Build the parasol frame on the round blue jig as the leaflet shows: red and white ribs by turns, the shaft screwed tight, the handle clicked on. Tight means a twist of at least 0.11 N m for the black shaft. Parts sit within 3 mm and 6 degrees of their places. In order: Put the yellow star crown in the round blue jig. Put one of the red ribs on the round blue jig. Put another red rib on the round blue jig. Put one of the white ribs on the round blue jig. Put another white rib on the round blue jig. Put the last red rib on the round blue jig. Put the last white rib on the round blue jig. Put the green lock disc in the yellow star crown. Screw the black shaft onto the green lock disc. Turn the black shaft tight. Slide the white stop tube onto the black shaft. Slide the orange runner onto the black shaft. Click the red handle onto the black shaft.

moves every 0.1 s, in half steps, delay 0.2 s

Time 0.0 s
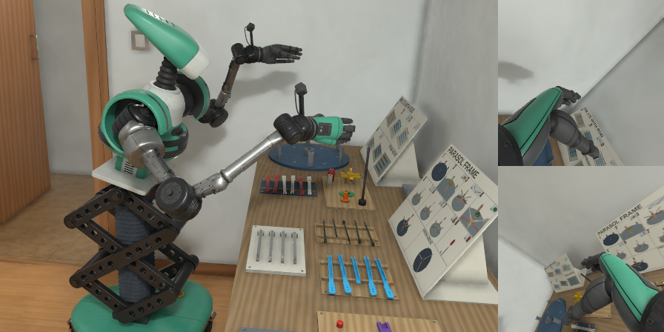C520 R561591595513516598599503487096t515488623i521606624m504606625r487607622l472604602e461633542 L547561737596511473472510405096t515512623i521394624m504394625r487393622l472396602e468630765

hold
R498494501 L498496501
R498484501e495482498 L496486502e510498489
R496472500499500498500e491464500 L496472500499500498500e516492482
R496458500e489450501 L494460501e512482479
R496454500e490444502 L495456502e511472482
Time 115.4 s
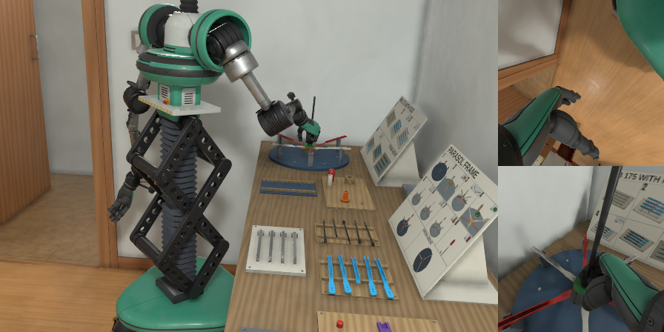C520 R567652760489585551598501518019t517524625i516571626m506544575r490540566l479539560e526604649 L363741743441552439500424435096t515512623i521394624m504394625r487393622l472396602e392613743

R536502468i499492499
R569500502i500495499
R545498532i500499500e522490538
R500498548
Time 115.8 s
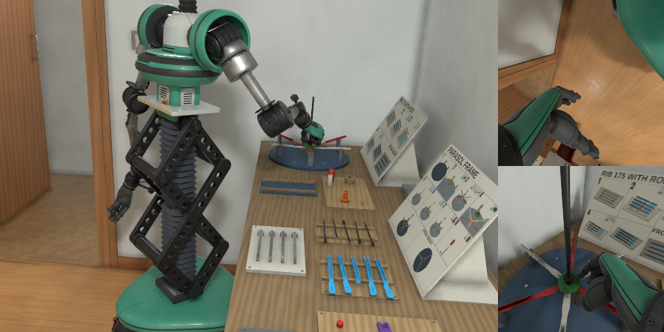C520 R572652752490585551598501518019t515523625i515570625m506543574r490540566l479539560e526603641 L362741743441552439500424435096t515512623i521394624m504394625r487393622l472396602e392613743

R487498554
R489500553
R463502535t510506500
R437502502t507508499
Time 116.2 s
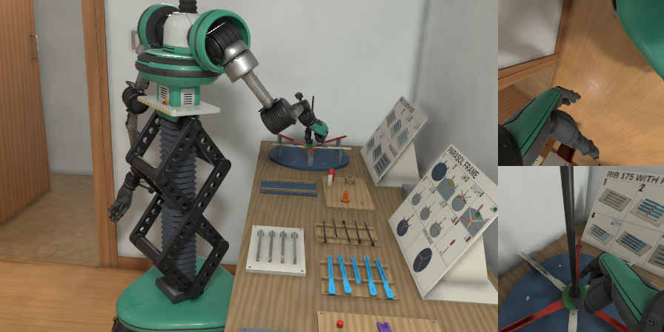C520 R574652760489586551598502519026t508516625i515570626m506543574r490540566l479539560e529602649 L362741743441552439500424435096t515512623i521394624m504394625r487393622l472396602e392613742

R458502471t502503500
R489502457t499500500
R505498447e505490449
R505500443i500497499
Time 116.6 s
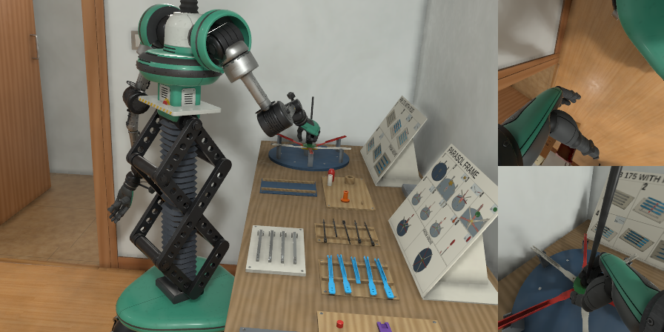C520 R567652760489585551598501518019t517524624i515571626m506544575r490540566l479539560e525605649 L363741743441552439500424435096t515512623i521394624m504394625r487393622l472396602e392613742

R534504465i500492498
R569500502i500495499
R545498532i500499500
R500498548
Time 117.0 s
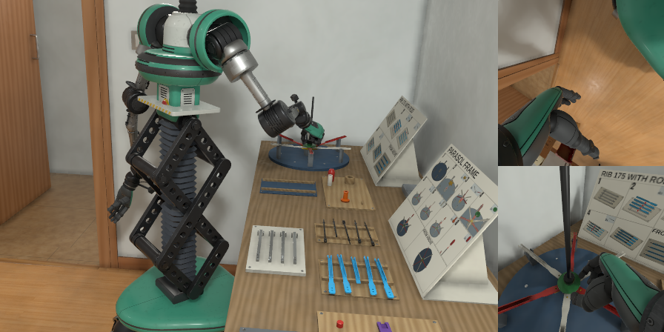C520 R572652752490585551598501518018t516523624i515570625m506543574r490540566l479539560e527603640 L362741743441552439500424435096t515512623i521394624m504394625r487393622l472396602e392613742

R486500555i500501500
R487498554
R458504537t513502502e488510523
R431504516t517505502e478516490
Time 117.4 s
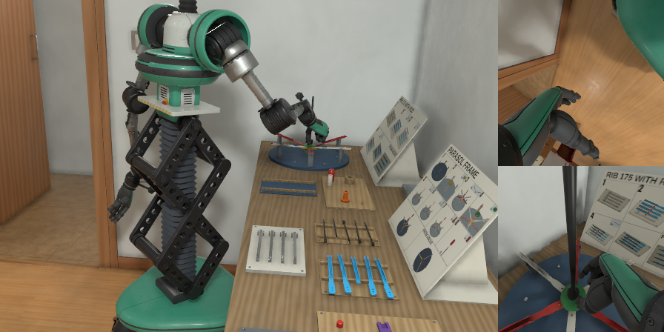C520 R575651759490586550598501518021t501521622i515570625m506543574r490540566l479539560e528602649 L363741743441552439500424435096t515512623i521394624m504394625r487393622l472396602e392613742

R458504484t512505500
R490500465t502501500
R506498447t499499500
R507500439i499498500
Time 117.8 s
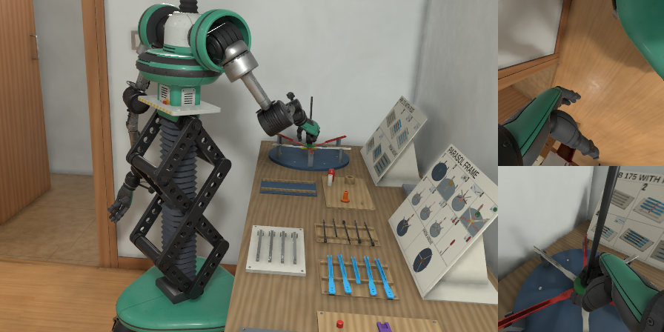C520 R566652760490585551598501518018t518524624i515571625m506544574r490540566l479539560e526604649 L363741743441552439500424435096t515512623i521394624m504394625r487393622l472396602e392613742

R543502454i497492499
R567498493t499500500i499492499
R544500528i500498500
R499500551e505502544
